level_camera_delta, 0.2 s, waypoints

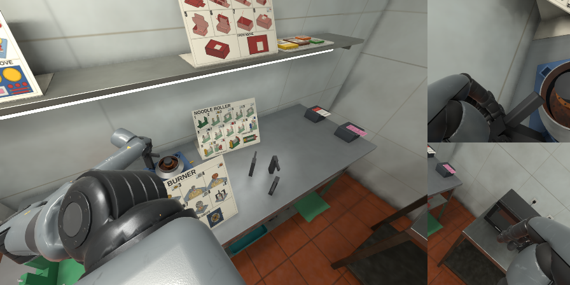R 567 181 -84, 0 100 0, 81 0 58, 96, tips 17 -13 122, 29 106 123, 6 107 125, -18 107 121. L -345 614 574, -16 99 2, -15 0 -99, 14, tips 17 -29 123, 25 -59 125, 6 -60 124, -13 -40 61. Base. Head 54 43. Camera 768, 0 68 73, 100 0 0

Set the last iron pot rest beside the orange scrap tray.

R500500499500500500500t500500500 L484492493500513500486t504467485i498518492m500516491r500500499 B500500500
